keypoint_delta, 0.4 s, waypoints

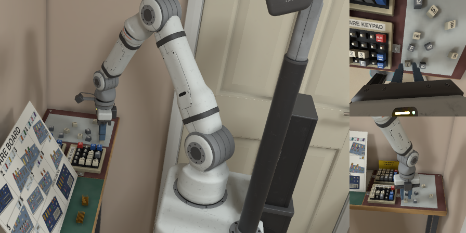R -140 943 1417, 0 100 -1, -20 0 98, 24. Base. Camera 977, 7 51 86, 99 -13 0

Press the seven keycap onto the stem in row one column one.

R500518499501499500500499500 B500500500
